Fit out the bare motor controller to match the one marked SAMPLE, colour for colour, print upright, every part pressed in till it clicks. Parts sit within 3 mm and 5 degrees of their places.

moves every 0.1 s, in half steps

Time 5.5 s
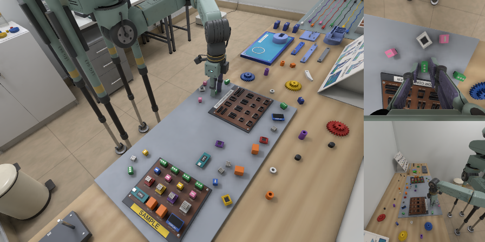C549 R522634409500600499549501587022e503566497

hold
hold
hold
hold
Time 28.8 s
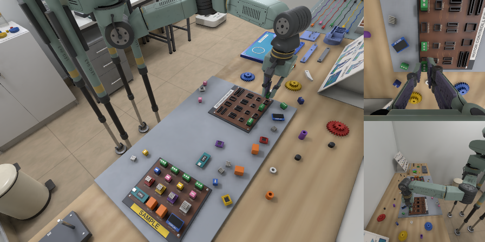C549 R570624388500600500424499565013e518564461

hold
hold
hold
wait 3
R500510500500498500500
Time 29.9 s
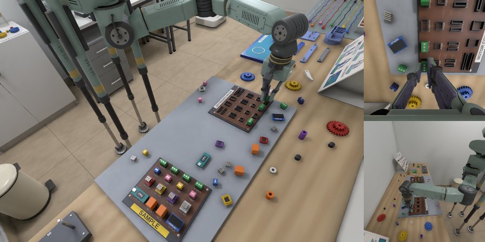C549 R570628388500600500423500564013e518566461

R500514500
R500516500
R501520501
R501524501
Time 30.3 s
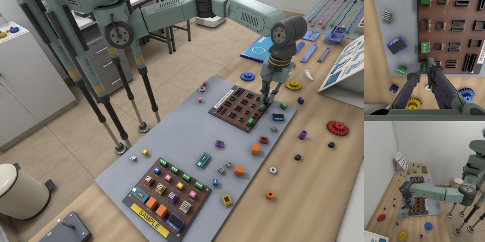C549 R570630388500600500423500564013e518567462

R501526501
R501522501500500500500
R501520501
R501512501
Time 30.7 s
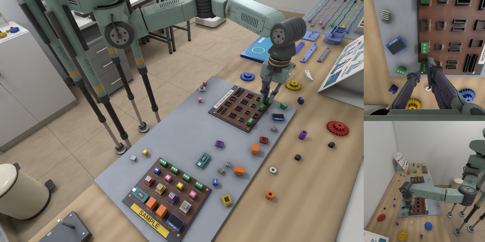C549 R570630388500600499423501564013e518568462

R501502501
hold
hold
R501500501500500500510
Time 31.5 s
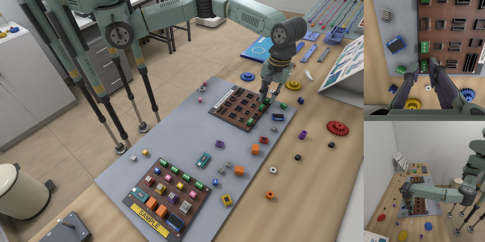C549 R570630388500600500423500564023e518568462

R499494499
R500486500
R503482497500502500500
R507482496500506500515
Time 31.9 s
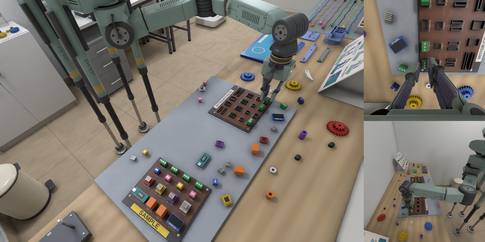C549 R570627388500600500424500565019e518566462

R517488492500516500500
R527496488500524500500
R532502484500530500500
R536502482501534499500
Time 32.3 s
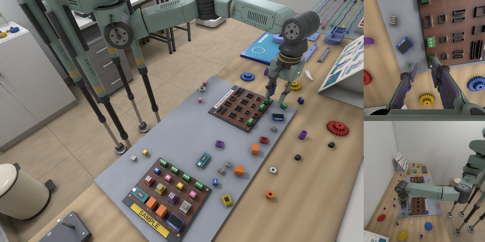C549 R576626385499600500438500579034e519567456

R537500481501534499500
R533500482500530500500
R526500486499524499500
R517500492499516499500
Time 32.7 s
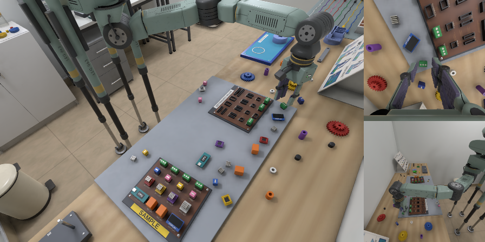C549 R583626382500600500456500590034e520568446

R509500497
R503500497501502499500
hold
R500500500
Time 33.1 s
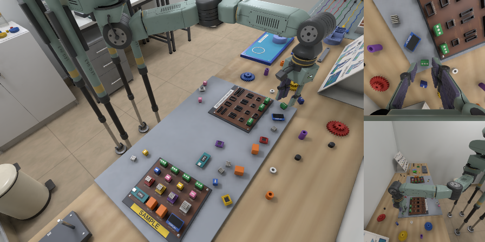C549 R584626381500600500458500591034e520568444

hold
hold
hold
R501512501
R500524503
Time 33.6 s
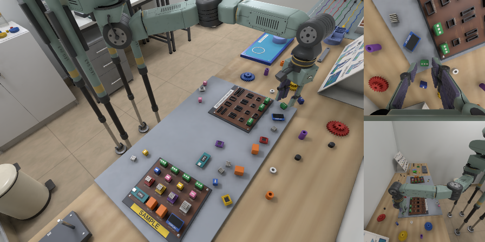C549 R584628382500600500458500591034e520569445

R500528503
R500524500
R500516500
R500508500
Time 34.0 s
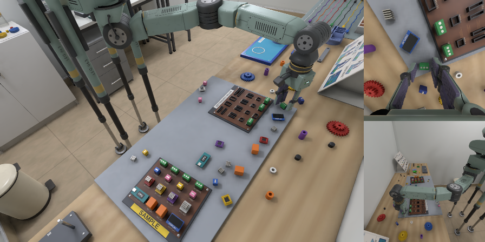C549 R584633382500600500458500591034e520571445

hold
R500500500500500500477
hold
hold
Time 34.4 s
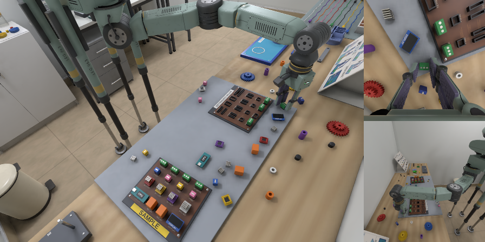C549 R584633382500600500458500591023e520571445

hold
hold
hold
hold
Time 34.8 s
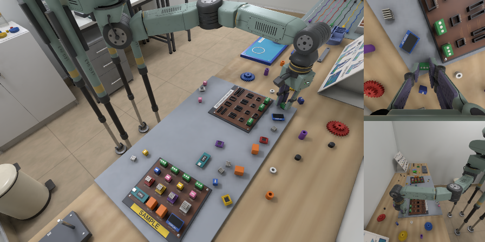C549 R584633382500600500458500591021e520571445

hold
hold
hold
R500490500
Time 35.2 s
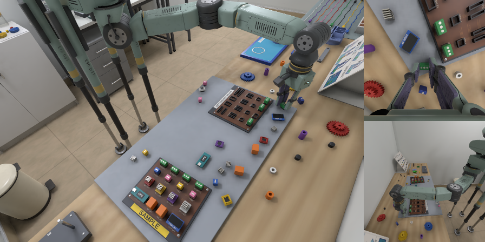C549 R584632382500600500458500591021e520571445

R500476500
R500462500
R499454499500504500500
R492456497499510501500
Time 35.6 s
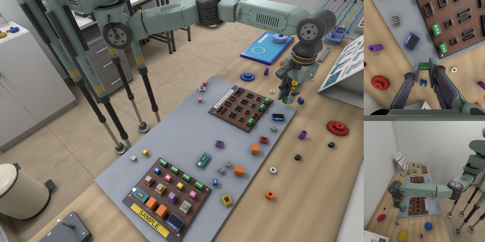C549 R584624382500600500460500592021e520568445

R483466494499518501500
R476478492500528500500
R471492489500534500500
R469500488500536500500
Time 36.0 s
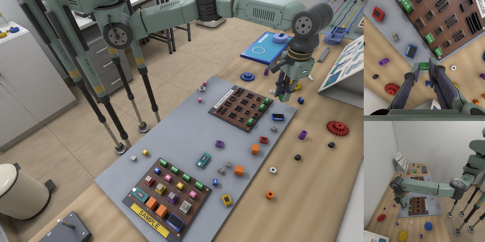C549 R578620379500600500481500598021e519565448

R471500489500536500500
R469500488500536500500
R468500489501536501500
R468500489500536503500
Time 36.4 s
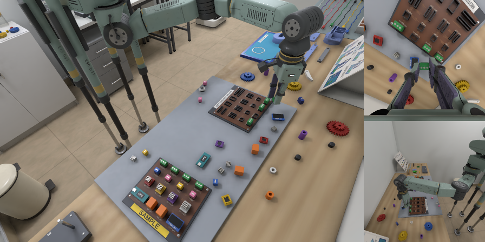C549 R571620377500600500509500600021e519565450

R469500488499536501500
R469500488500536500500
R469500488500536500500
R468500489500536500500
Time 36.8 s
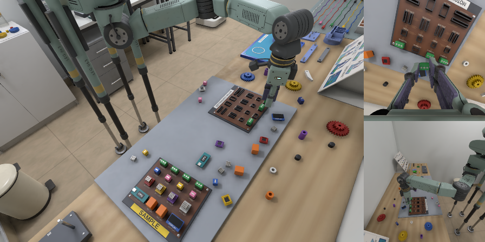C549 R564620374501600500536500593021e519565452

R468500489500536500500
R469500488500536503500
R471502489500534503500
R476510492500526500500
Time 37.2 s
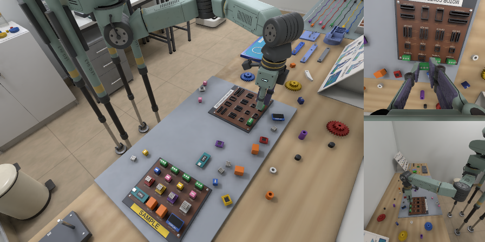C549 R557621372500600500559500581021e519565453

R485516495500518500500
R492518497500510500500
R497516497
hold
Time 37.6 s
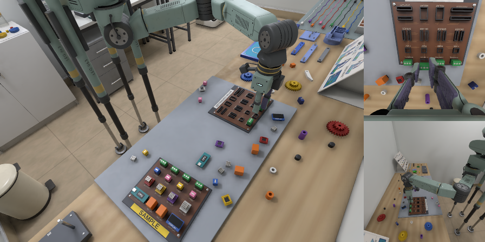C549 R556624371500600500564500577021e519567454

R500502500
hold
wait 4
R501510499
R500518497500502500500
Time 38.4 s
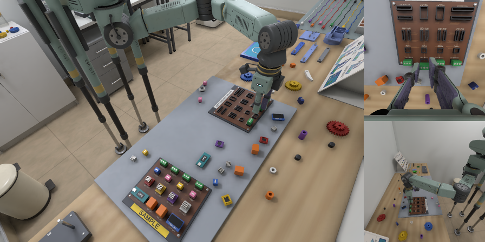C549 R556625371500600500564500577021e519567453

R500518497
R500516500
R500514500
R500514500
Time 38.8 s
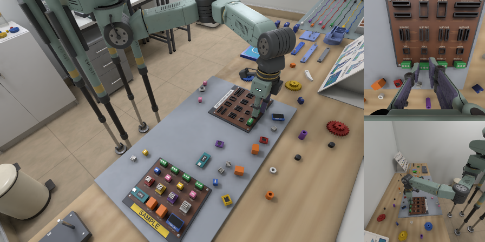C549 R556628371500600500565500576021e519569453

R500514500
R500518500
R500522500
R500526500
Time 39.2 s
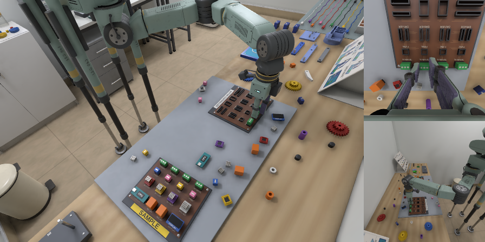C549 R556630371500600500565500576021e520570454

hold
hold
R500510500
R500500500
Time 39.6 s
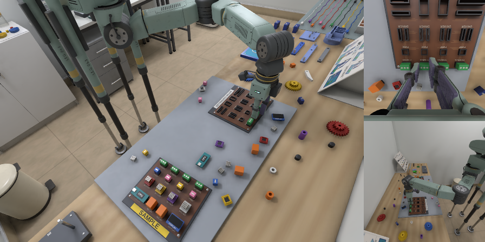C549 R556631371500600500565500576021e520570453

R500498500
hold
hold
R500498500500500500510
R500498500500500500506
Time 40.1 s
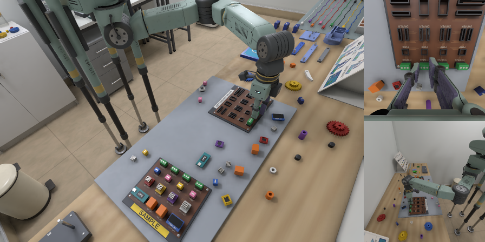C549 R556630371500600500565500576022e519570453

hold
hold
R500496500
R500484500
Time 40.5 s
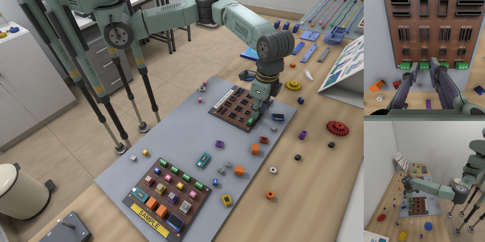C549 R556630371500600500565500576027e519570453

R490472496500494500495
R475466491500486500500
R452470485500478500500
R434482480500470500500
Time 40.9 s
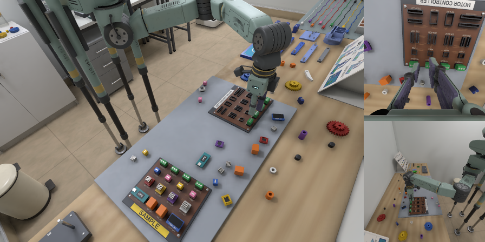C549 R550623369500600500557500582022e519566454

R424494475500466500500
R420498471500462503500
R420500471500462503500
R419500473500462500500
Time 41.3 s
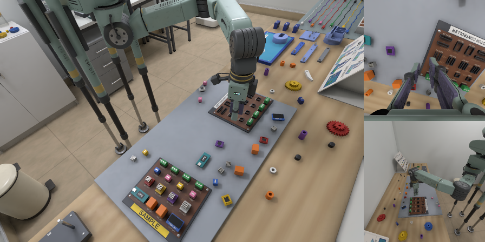C549 R532623363500600500532500595022e519563452

R420500474500462500500
R416500472500462503500
R419500473500462503500
R420500474500462500500
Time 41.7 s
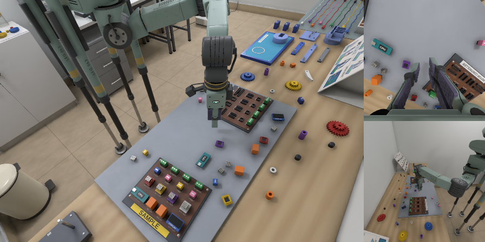C549 R514623357500600500503500600022e518560447

R420500474500462500500
R419500473499462501500
R417500471499462501500
R420500474501462501500
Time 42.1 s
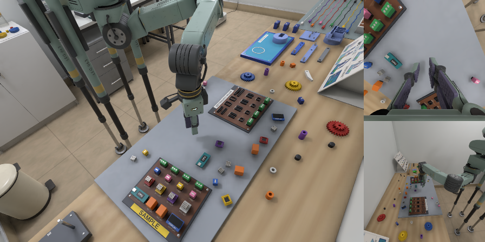C549 R496623351501600500474501597022e517557438

R420500474501462501500
R419500473499462501500
R419498473499462501500
R419500473500462500500
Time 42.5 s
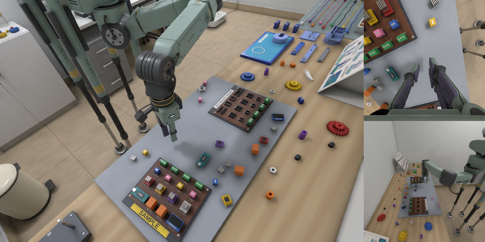C549 R481623345500600500450500587022e515553427

R419500473500462500500
R421500475500462500500
R430502478499466501500
R447504482499476501500
